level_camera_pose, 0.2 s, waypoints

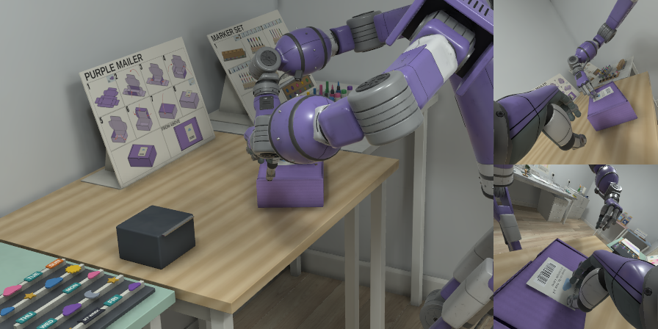R 40 683 1865, 7 100 -3, -8 -2 -100, 21, tips 14 29 124, 24 65 125, 6 65 125, -10 41 66. L 12 617 1599, -3 90 44, 18 44 -88, 34, tips 15 -22 125, 24 -71 126, 7 -72 126, -10 -40 66. Base. Camera 1548, -2 36 93, 100 5 0
R510671716507600497492498400021t500500500i500500500m500500500r500500500 L503654650497590544518544412034t500500500i500500500m500500500r500500500 B500500500

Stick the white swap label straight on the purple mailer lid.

R510672716508600497492498400028t500497500m500507503 Lr500500499
